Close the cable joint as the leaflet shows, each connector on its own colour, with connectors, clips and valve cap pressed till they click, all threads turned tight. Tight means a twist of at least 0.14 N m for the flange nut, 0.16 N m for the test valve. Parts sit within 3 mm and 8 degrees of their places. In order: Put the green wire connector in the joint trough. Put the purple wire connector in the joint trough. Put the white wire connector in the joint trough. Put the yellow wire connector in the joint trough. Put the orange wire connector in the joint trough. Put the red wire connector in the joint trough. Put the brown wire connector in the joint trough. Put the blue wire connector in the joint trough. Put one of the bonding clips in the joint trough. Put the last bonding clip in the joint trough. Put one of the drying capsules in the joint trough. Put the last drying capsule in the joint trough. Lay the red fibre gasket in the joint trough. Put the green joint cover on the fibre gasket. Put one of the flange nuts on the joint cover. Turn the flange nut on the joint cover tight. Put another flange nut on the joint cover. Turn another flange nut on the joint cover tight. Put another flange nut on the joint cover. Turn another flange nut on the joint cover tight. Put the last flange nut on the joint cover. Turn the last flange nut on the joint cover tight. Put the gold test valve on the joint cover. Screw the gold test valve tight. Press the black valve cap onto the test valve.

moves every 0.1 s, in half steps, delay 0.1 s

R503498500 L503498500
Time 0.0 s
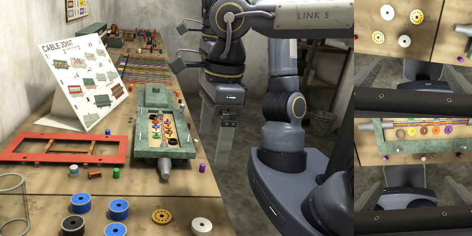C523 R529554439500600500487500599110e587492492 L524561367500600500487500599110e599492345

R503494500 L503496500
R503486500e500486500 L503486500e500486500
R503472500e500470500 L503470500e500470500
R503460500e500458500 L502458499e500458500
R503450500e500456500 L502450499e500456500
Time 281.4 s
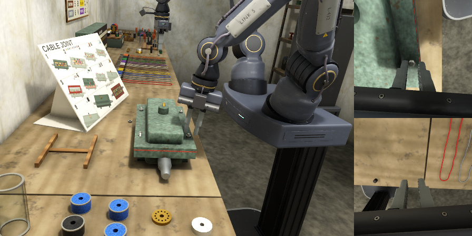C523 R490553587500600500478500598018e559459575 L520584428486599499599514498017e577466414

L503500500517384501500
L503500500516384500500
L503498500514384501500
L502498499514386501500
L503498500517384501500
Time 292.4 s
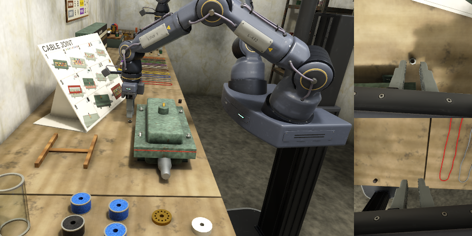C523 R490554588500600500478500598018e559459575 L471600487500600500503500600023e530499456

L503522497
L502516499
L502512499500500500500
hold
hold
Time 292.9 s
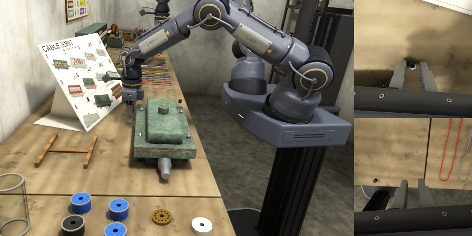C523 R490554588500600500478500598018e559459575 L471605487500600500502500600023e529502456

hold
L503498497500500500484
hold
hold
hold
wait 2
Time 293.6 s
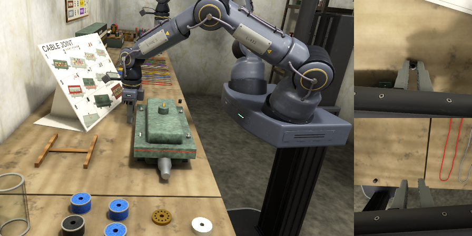C523 R490554588500600500478500598018e559459575 L471605486500600500502500600012e529502456

hold
L503498500500500500495
hold
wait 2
L502482499
L502462496500498500500
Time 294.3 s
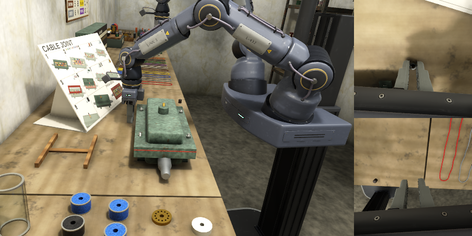C523 R490554588500600500478500598018e559459575 L471604487500600500502500600012e529502457

L503434492500492500500
L505414485500480500500
L508408475500460500500
L512414461500442500500
L514432449500426500500
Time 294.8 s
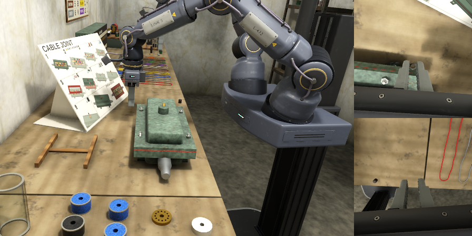C523 R490554588500600500478500598018e559459575 L472586483500600500481500598012e534491454

L515448437500410500500
L517466433500400500500
L517478430500396500500
L517486430500396500500e521478485
L517488430500396500500e518480484
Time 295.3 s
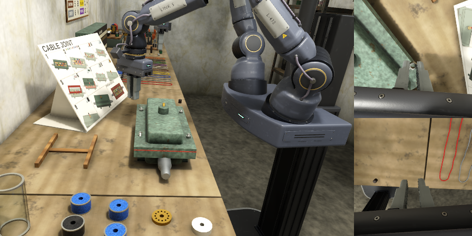C523 R490554588500600500478500598018e559459575 L475575466500600500414500551012e542480451

L518492429500394500500
L518492429500394500500
L518492429500396500500
L517494430498396501500
L517496430497396500500
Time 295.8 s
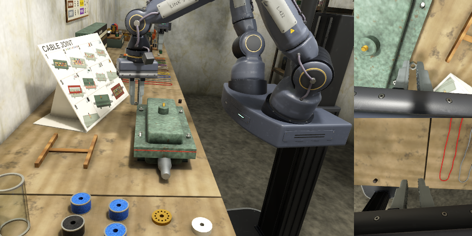C523 R490554588500600500478500598018e559459575 L479573448500600500409500459012e547475448

L518496429499394498500
L518500429500396500500
L518504432500398500500
L516510442500412500500
L512514456498432501500
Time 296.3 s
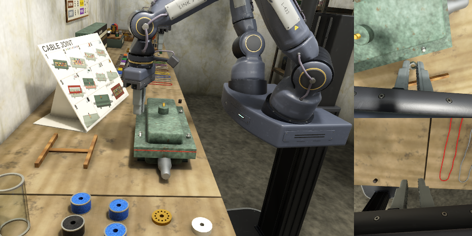C523 R490554587500600500478500598018e559459575 L483574430500600500480500402012e548474448

L509520471498456501500
L505522485500478500500
L503516495
hold
hold
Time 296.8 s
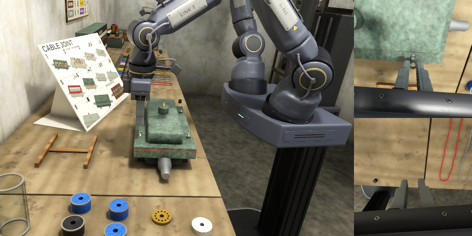C523 R490554587500600500478500598018e559459575 L485578425501600500508500400012e546476448

hold
L503508500500492500500
L503516500501484502500e487512519
L504522499501482502500e485516526
L504520499498486501500e488514520
L506516500e489512515
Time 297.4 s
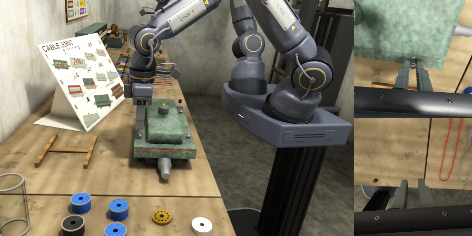C523 R490554588500600500478500598018e559459575 L485582425500600500517500402012e544478451

L504510499e492510512
L503510500e492510507
L502508499e493508501
L502508499e493506498
L502508499e494506500
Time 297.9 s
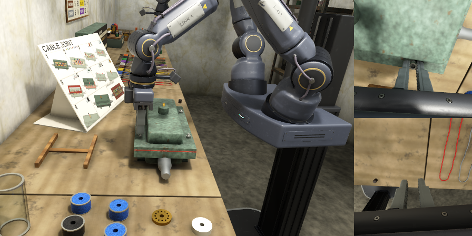C523 R490553588500600500478500598018e559459575 L485585425500600500519500402012e542480454

hold
hold
L503500500501548502500
L503500500501596502500
L503500500500618500500
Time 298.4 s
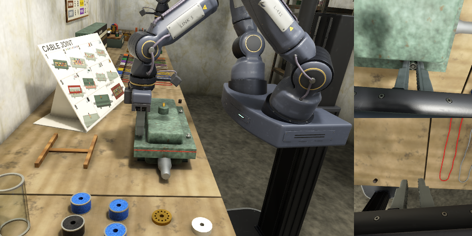C523 R490554588500600500478500598018e559459575 L485586425500600500496500400012e542480453

L503500500502616499507
L503500500502618499500
L503500500502620499500
L503500500503618497500
L503502500505620496500
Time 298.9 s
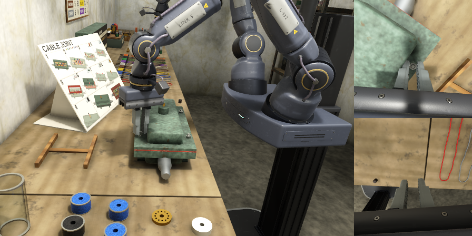C523 R490554588500600500478500598018e559459575 L485586425501600500411500455012e545478442

L503502500503620495500
L503502500503618495500
L502502499506618495500
L502502499508620493500
L502502499510618494500
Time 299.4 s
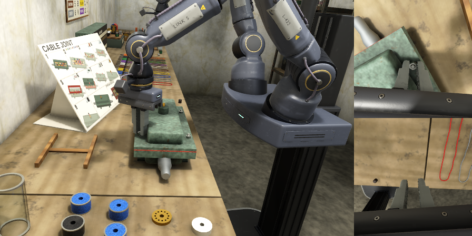C523 R490554588500600500478500598018e559459575 L486586425506600500419504559012e545480432

L502502499510616494500
L502502499512618495500
L502502499513620497500
L502502499515620495500
L502502499515620495500
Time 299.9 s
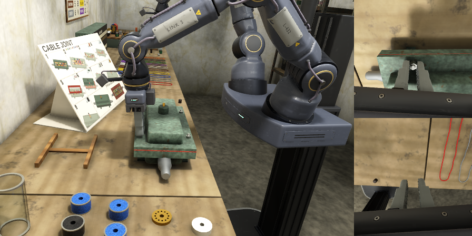C523 R490554587500600500478500598018e559459575 L486586425512599501513498599012e545485423

L502500499516618497500
L502500499518618500500
L502500499518618500500
L502502499517618501500
L500502500517620501500
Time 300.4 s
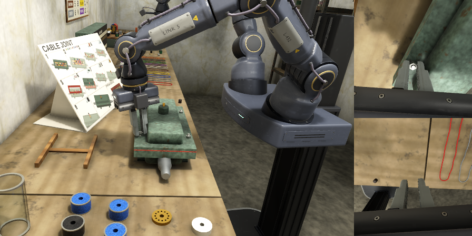C523 R490553587500600500478500598018e559459575 L486586425514599501593486535013e545489415

L500502500517618501500
L501502502517618501500
L503502500517616501500
L503502500517618501500
L503502500517620501500e502528472
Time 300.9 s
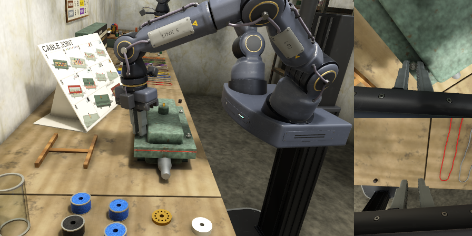C523 R490554587500600500478500598018e559459575 L485586425514599501574490434013e546494409

L503502500517618501500
L503502500517610501510
L500502500511572501505
hold
hold
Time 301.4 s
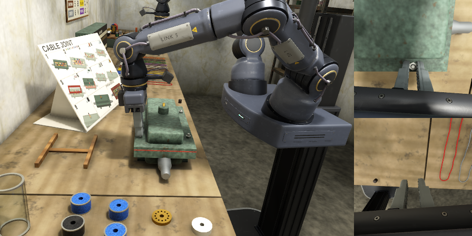C523 R490553587500600500478500598018e559459575 L485586425513599501499501400016e547499403

hold
L503500500500500500500
hold
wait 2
L500490500497476500500
L497482500494450500500
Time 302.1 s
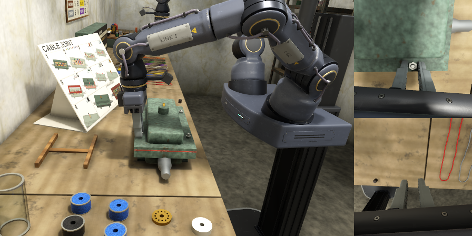C523 R490553587500600500478500598018e559459575 L485587425514599501500501400018e547499403

L499482498489422499500
L502490499486398499500
L503496500483388499500
L503498500483384499500
L501498502483382499500
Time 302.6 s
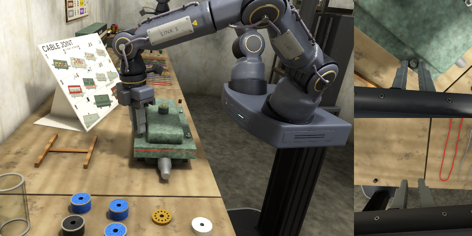C523 R490553587500600500478500598018e559459575 L485584425514599501573490433018e547494408

L502498499484384500500
L503498500484384500500
L503498500483384499500
L503498500483384499500e493490522
L502498499483384499500
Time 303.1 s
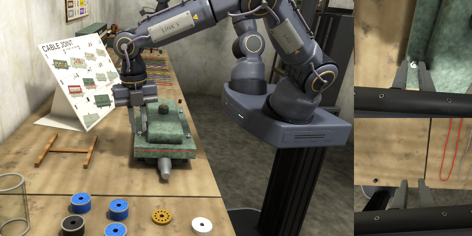C523 R490553587500600500478500598018e559459575 L485584425514599501594487533018e546490414

L502498499485386497500
L502498499483386499500
L503500500483386499500
L503500500484386500500
L503498500484382500500
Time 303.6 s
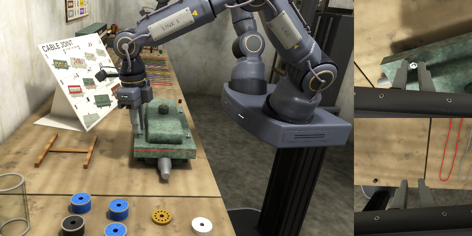C523 R490554587500600500478500598018e559459575 L485584425514599501519496598018e544487421

L503498500483384499500
L503498500483382499500
L502500499483384499500
L502498499484386500500
L503498500484386500500
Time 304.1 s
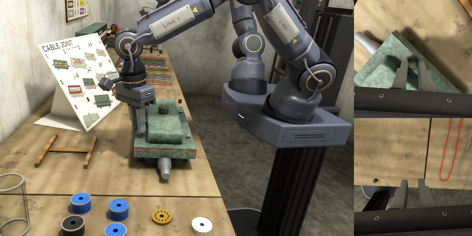C523 R490554587500600500478500598018e559459575 L485584425514599501424510564018e543484429

L503498500483384499500
L503500500485384497500
L502500499484384500500
L502500499484386500500
L503498500483384499500
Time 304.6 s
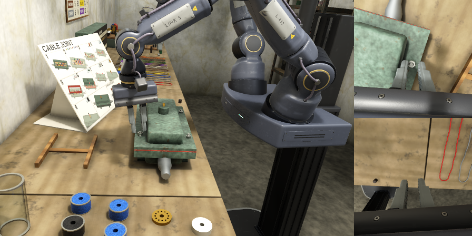C523 R490554587500600500478500598018e559459575 L485584425514599501407513465018e541483438

L503498500483384499500
L500500500483384499500
L500502500484390500500
L502502499489418499500
L504504499492446499500
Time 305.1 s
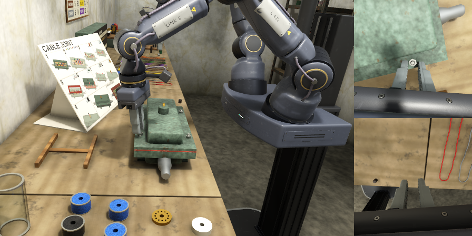C523 R490554588500600500478500598018e559459575 L484584425514599501482504402018e539485448

L504510499497474500500
L506512500
L506508498
L507502499500502500492
hold
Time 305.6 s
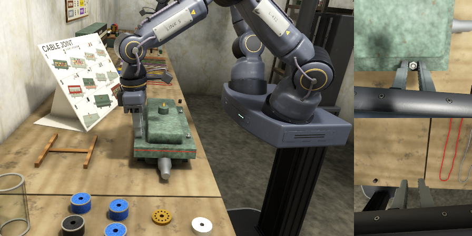C523 R490554588500600500478500598018e559459575 L485586425514599501499502400018e538486450

hold
hold
hold
hold
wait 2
L504498499507546502500
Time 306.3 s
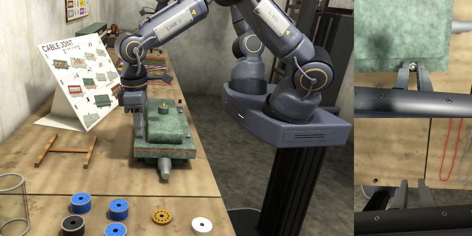C523 R490554587500600500478500598018e559459575 L485586425514599501498501400012e538486450

L504498499514592501500e507492462
L504498499517614501500
L504498499517618501500
L504498499517618501500
L502498499518616500500
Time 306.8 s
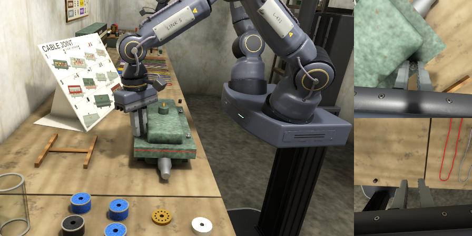C523 R490554588500600500478500598018e559459575 L485586425513599501424511436013e540484443

L502498499517614498500
L502498499517616501500
L502498499517616501500
L502498499517616501500
L502498499517614501500
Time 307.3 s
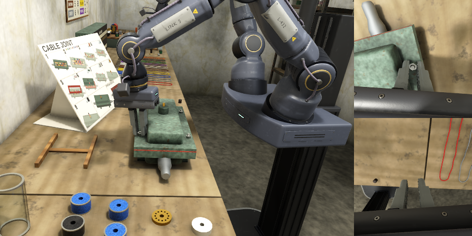C523 R490554588500600500478500598018e559459575 L486586425514599501408513536013e542484433

L502498499517616501500
L502498499517614501500
L502498499515614503500
L502498499517618501500
L502500499517618501500
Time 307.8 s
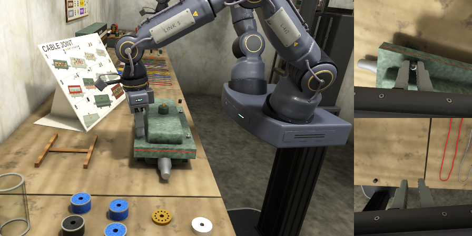C523 R490554587500600500478500598018e559459575 L486586425514599501485501599013e543486425

L502500499517618501500
L502500499517616501500
L502498499517614501500
L502498499518616503500
L503498500517616501500
